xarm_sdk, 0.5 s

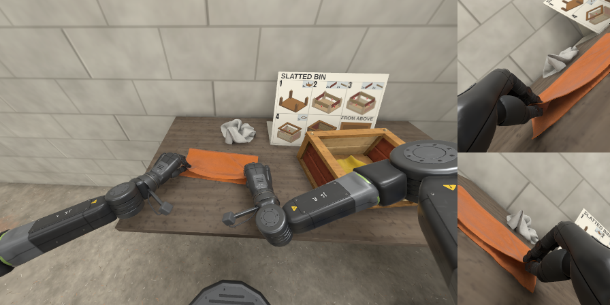R 497 -44 29, 65 6 -76, 74 17 65, 0, tips 14 40 125, 23 47 125, 6 48 125, -10 43 56, -22 42 51. L 525 187 28, 61 -22 -76, -68 35 -65, 0, tips 16 -43 125, 24 -51 126, 4 -45 125, -10 -43 56, -22 -42 51. Base. Head 3 35. Camera 161 6 468, 71 4 -70, 5 -100 -1
right.set_servo_cartesian([497.1, -44.5, 28.7, 139.5, 3.7, 99.5])
right.set_gripper_position(0)
right.move_thumb(13.8, 39.7, 124.8)
right.move_index(23.4, 47.4, 124.7)
right.move_middle(6.0, 47.6, 125.1)
right.move_ring(-10.3, 43.2, 55.9)
right.move_little(-22.0, 42.1, 50.8)
left.set_servo_cartesian([524.8, 187.2, 27.6, -139.3, 3.7, -114.1])
left.set_gripper_position(0)
left.move_thumb(16.0, -43.2, 125.4)
left.move_index(23.9, -51.0, 125.9)
left.move_middle(4.0, -45.1, 124.8)
left.move_ring(-10.0, -42.7, 56.1)
left.move_little(-21.8, -41.7, 51.0)
base.move(0.0, 0.0, 0.0)
head.move(2.9, 35.4)

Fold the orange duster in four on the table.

right.set_servo_cartesian([494.9, -44.6, 30.3, 139.4, 3.7, 99.5])
right.set_gripper_position(123)
right.move_thumb(14.8, 30.1, 124.2)
right.move_index(24.2, 63.4, 126.2)
right.move_middle(6.5, 64.0, 125.3)
right.move_ring(-10.3, 39.6, 63.3)
right.move_little(-21.0, 40.4, 56.4)
left.set_servo_cartesian([522.6, 186.8, 29.7, -139.3, 3.7, -114.2])
left.set_gripper_position(118)
left.move_thumb(15.1, -30.4, 124.2)
left.move_index(24.4, -64.0, 126.1)
left.move_middle(5.7, -64.0, 125.3)
left.move_ring(-10.0, -40.6, 62.3)
left.move_little(-21.7, -39.9, 55.7)
head.move(3.0, 35.4)
